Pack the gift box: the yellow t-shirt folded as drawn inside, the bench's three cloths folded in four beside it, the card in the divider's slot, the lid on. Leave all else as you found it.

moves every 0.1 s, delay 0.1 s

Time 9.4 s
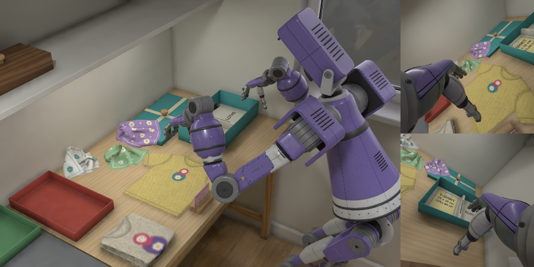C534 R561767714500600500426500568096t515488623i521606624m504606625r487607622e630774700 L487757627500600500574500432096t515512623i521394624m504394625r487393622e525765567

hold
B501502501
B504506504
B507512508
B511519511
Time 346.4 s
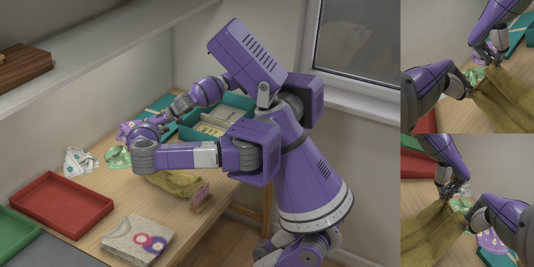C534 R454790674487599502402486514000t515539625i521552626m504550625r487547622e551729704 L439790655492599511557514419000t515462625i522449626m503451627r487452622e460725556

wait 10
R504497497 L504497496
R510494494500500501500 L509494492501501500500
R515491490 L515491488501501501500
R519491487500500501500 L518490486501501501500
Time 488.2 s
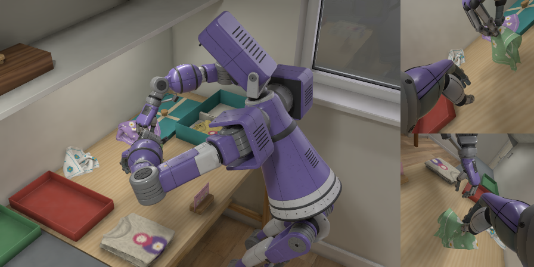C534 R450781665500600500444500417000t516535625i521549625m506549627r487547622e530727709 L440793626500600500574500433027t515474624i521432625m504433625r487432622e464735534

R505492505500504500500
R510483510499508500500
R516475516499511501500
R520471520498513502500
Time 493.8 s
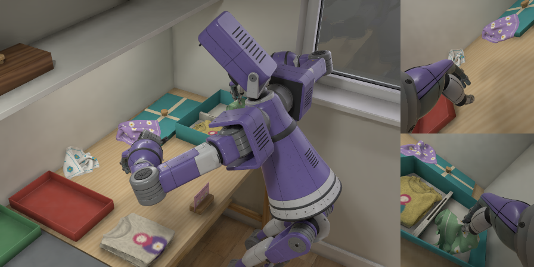C534 R545792763500600499417501556000t514535625i521548625m506550627r487547622e628720715 L440793626499600500574500433027t515474624i521432625m504433625r487432622e464736534

R486518509500500499500
R485517510500501499500
R485518511499501498500
R485517511
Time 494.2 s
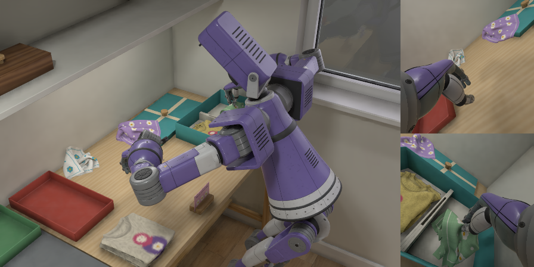C534 R539799766502600498417503556000t514535625i521548625m506550627r487547622e620721720 L440793626499600500574500433027t515474624i521432625m504433625r487432622e464736534

R485515509
R486514509500500500500
R486514509
R486514510500500499500e478502507
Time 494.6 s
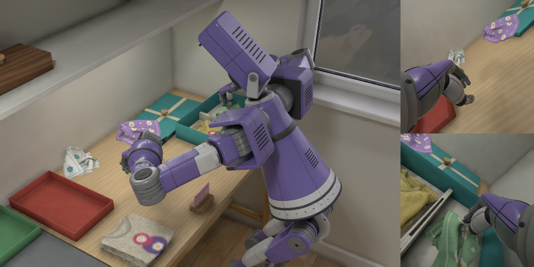C534 R534805770503600497417504556000t514535625i521548625m506550627r487547622e610723724 L440793626499600500574500433027t515474624i521432625m504433625r487432622e464736534

R487512509e477501507
R488509508
R491508506
R493506504500500500500
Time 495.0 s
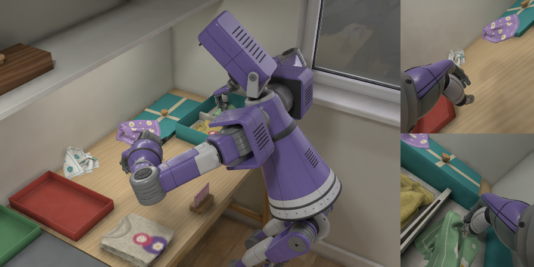C534 R528810774504600497417505556000t514535625i521548625m506550627r487547622e601724727 L440793626499600500574500433027t515474624i521432625m504433625r487432622e464735534

R496503502
hold
hold
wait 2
R503495499
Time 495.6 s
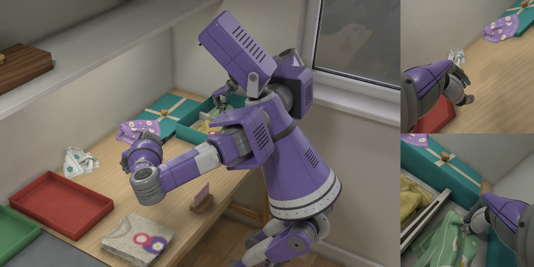C534 R527812775504600497417505556000t514535625i521548625m506550627r487547622e598725728 L440793626500600500574500433027t515474624i521432625m504433625r487432622e464735534

R505490497
R508484495501500501500
R509480493501500502500
R511476493501500502500
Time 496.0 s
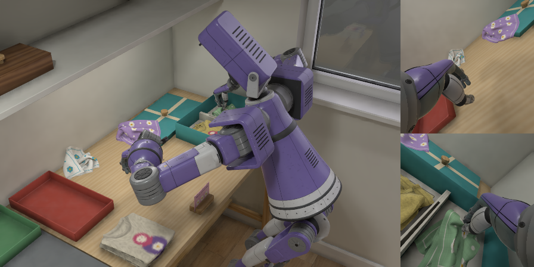C534 R529807773503600498417504556000t514535625i521548625m506550627r487547622e603723727 L440793626500600500574500433027t515474624i521432625m504433625r487432622e464735534

R510474492501500502500
R511472492501500502500
R511472492501500502500
R510470492501500502500
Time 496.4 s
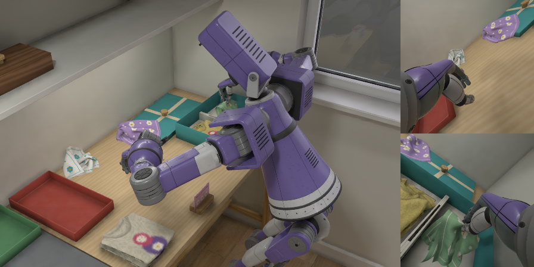C534 R534796770500600500417500556000t514535625i521548625m506550627r487547622e613721723 L440793626500600500574500433027t515474624i521432625m504433625r487432622e464735534

R510469492501500502500
R509466493501500502500
R508466493501499502500
R503462490501498502500e515502489
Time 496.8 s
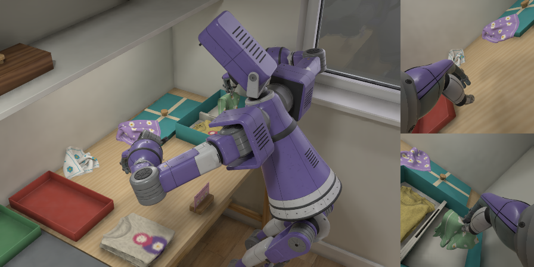C534 R537784767497600502417497556000t514535625i521548625m506550627r487547622e622720719 L440793626500600500574500433027t515474624i521432625m504433625r487432622e464735534

R499459487501497502500e512503491
R492459481502496503500e508502494
R487461474502496503500e505500497
R483475471501496502500
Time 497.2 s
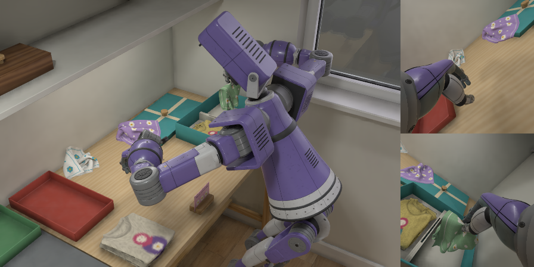C534 R536765760492600505415491552000t514535625i521548625m506550627r487547622e628721715 L440793626499600500574501433027t515474624i521432625m504433625r487432622e464736534

R481488471501497502500
R477496470501498502500
R473498467500498502500
R470499465500498502500
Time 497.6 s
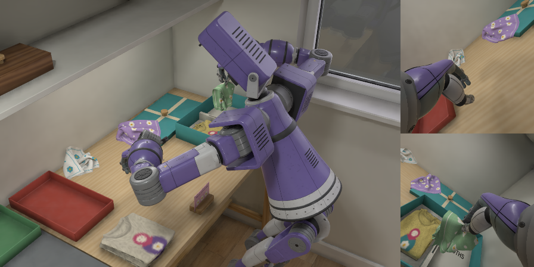C534 R527760748490599506413488549000t514535625i521548625m506550627r487547622e627720716 L440793626500600500574500433027t515474624i521432625m504433625r487432622e464736534

R468499464
R467499463501499502500
R466499463501498502500
R466500463501498502500
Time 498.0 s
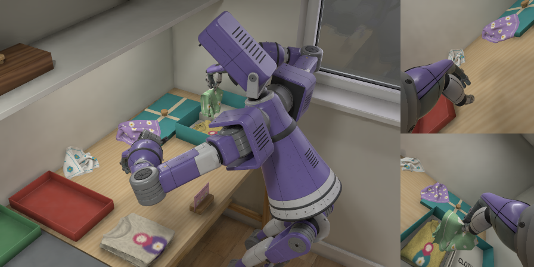C534 R514760733487599507413485547000t514535625i521548625m506550627r487547622e618718721 L440793626499600500574500433027t515474624i521432625m504433625r487432622e464736534

R466500463501498502500e462491516
R467501463
R468500465500499501500
R468503464499498500500
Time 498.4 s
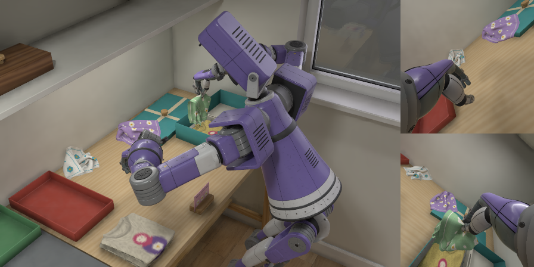C534 R500760717485599508412483545000t514535625i521548625m506550627r487547622e603715727 L440793626499600500574500433027t515474624i521432625m504433625r487432622e464736534

R467503463500498500500
R468504464
R468505464500499501500e448496499
R469506466500498501500e450496495
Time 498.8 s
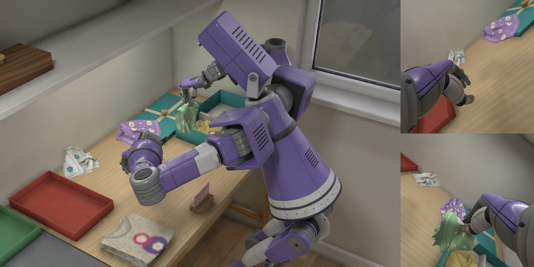C534 R486761702485599507411483543000t514535625i521548625m506550627r487547622e582714729 L440793626499600500574500433027t515474624i521432625m504433625r487432622e464736534

R469506466
R471507467500498500500
R474508470
R475509471500499499500
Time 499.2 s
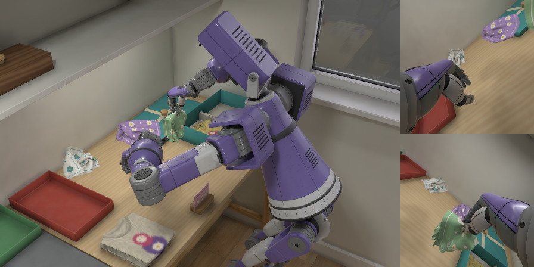C534 R474764688484599507410483541000t514535625i521548625m506550627r487547622e562713727 L440793626499600500574500433027t515474624i521432625m504433625r487432622e464736534

R476510474499499499500e465502486
R479511477499500499500e469501486
R483511481499500499500
R488510486
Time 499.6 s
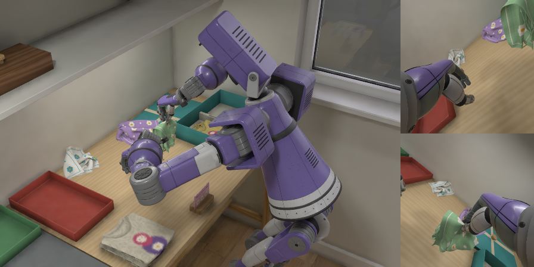C534 R464768677486599506410485541000t514535625i521548625m506550627r487547622e547714721 L440793626500600500574500433027t515474624i521432625m504433625r487432622e464735534

R491506491500500499500
R496504495
hold
R500500500
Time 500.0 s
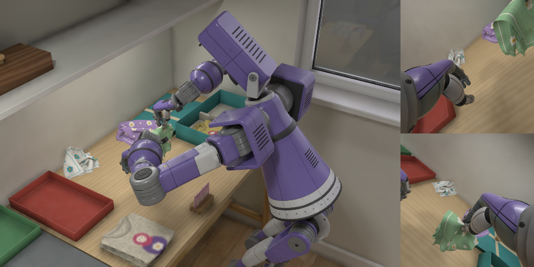C534 R461771674488599505410487541000t514535625i521548625m506550627r487547622e541716717 L440793626499600500574500433027t515474624i521432625m504433625r487432622e464736534

hold
hold
hold
hold
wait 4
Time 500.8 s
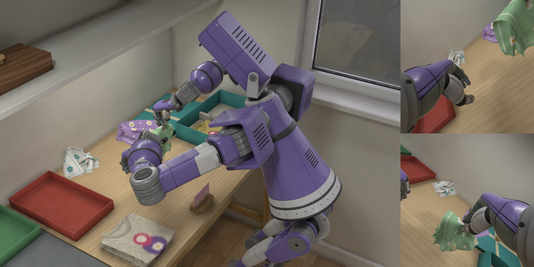C534 R461771674488599505410486541000t514535625i521548625m506550627r487547622e541716718 L440793626500600500574500433027t515474624i521432625m504433625r487432622e464736534

hold
hold
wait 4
L500497501502500498500t500505500i500496500m500495500r500495500
L499494501505500495500t500511500i500490500m500489500r500489500
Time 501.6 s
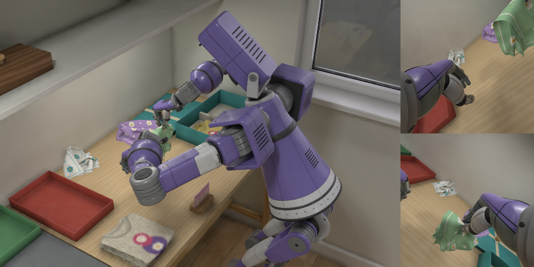C534 R461771674488599505410486541000t514535625i521548625m506550627r487547622e541716718 L440793626500600500574500433027t515474624i521432625m504433625r487432622e464736534

L499491502508499493500t500515500i500485500m500485500r501488500
L499490502510498491500t500517500i500483500m500483500r501486500
L499489503512498490500r500487500
L499489504513499490500
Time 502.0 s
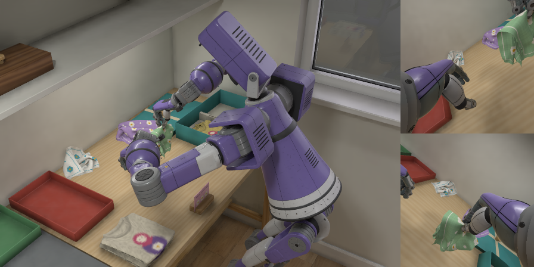C534 R461771674487599505410486541000t514535625i521548625m506550627r487547622e541716718 L440790627507599508575500434051t515486624i521420625m504420625r488421622e465734531

L500490505512499489500
L500490506513498489500
L501491506513498489500
L501491506512498489500
